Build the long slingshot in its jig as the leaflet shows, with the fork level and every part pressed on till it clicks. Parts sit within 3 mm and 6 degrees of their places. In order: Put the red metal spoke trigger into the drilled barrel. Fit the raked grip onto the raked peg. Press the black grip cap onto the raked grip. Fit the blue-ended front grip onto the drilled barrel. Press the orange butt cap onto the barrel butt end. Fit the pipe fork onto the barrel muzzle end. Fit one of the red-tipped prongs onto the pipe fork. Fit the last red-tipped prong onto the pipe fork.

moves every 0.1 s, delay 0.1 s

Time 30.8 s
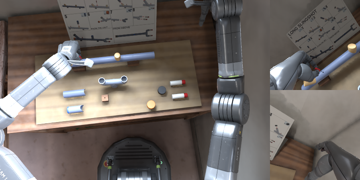C578 R565684368501600505510495599096t515488623i521606624m504606625r487607622l472604602e575664269 L440716332503600503502503400000t515463624i516445625m507455563r490458556l478458551e387660247

hold
L501501499501500501500
L502504498502500503500
L503507498502500504500
L502508498502500503500
L501509498
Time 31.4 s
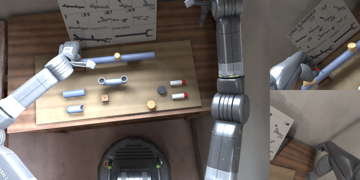C578 R565684368500600505510495599096t515488623i521606624m504606625r487607622l472604602e575664269 L441718332500600505502505400000t515463624i516445625m507455563r490458556l478458551e387661247

L500509498
L500506499
hold
hold
hold
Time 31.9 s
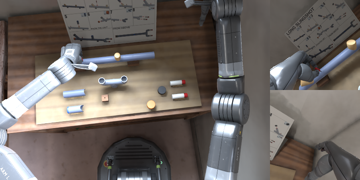C578 R565684368500600505510495599096t515488623i521606624m504606625r487607622l472604602e575664269 L441721332499600506502506400000t515463624i516445625m507455563r490458556l478458551e387663247

Lt502486495i503514495r500499500
L500500499t502484495i503516494
L500503499
L500507499t502485494
L500510499i502516493
